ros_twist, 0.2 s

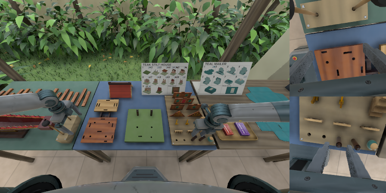R 372 -332 888, 1 1 -100, 0 -100 -1, 44. L 444 461 900, 0 0 -100, 100 0 0, 128. Base. Head 0 50. Camera 130 0 1549, 64 0 -77, 0 -100 0

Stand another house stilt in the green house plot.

right_twist: {linear: {x: 0.000, y: -0.004, z: -0.003}, angular: {x: 0.00, y: 0.00, z: 0.00}}
right_gripper: {position: 0.044}
left_twist: {linear: {x: 0.002, y: 0.000, z: -0.001}, angular: {x: 0.00, y: 0.00, z: 0.00}}
left_gripper: {position: 0.128}
cmd_vel: {linear: {x: 0.000, y: 0.000}, angular: {z: 0.00}}
head: {pan: 0.00, tilt: 0.00}
